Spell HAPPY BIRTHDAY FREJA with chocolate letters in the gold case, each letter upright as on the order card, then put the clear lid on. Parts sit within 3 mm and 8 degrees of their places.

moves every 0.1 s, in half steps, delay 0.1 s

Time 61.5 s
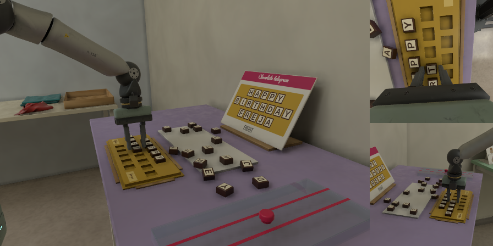C515 R457570451504599488407500463036e394473404

R520482512500464498500
R531488519500442498500
R538490527501426496500
R542494527497420495500
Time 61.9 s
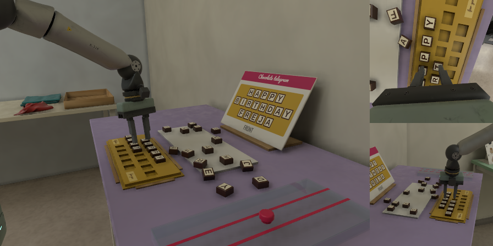C515 R463567455511599491430502429036e399471402

R544494528495418495500
R544494528495418493500
R542494527493420491500
R542494529489420490500e522508502
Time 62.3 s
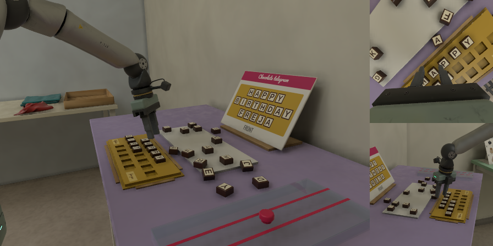C515 R473566461520598496485500401036e406471402

R542496529488420490500e524510502
R542496527488420488500e528510501
R544494528486422488500
R542496529482422487500
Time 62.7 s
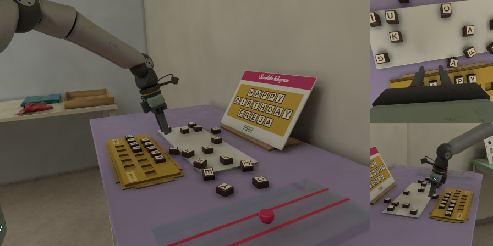C515 R484565468530595502550486415036e412474402

R542498527482422485500
R542498527480422485500
R542496527479424482500
R542498529477424482500
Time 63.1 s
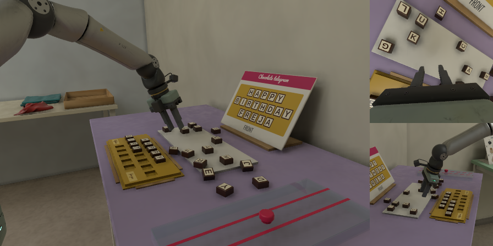C515 R492564474538592507583469453036e419477402

R544498530475424480500
R544500528471426479500
R542500527471428479500
R542502527469428477500
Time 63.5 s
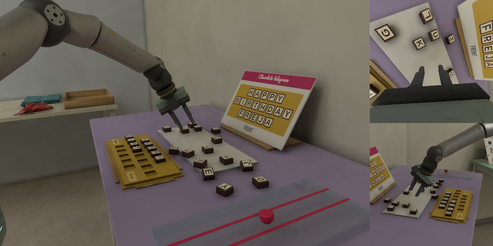C515 R501564480546588512587452513036e425482403

R542500527467428476500
R542502529465430476500
R544502528466432474500
R542502529464432474500
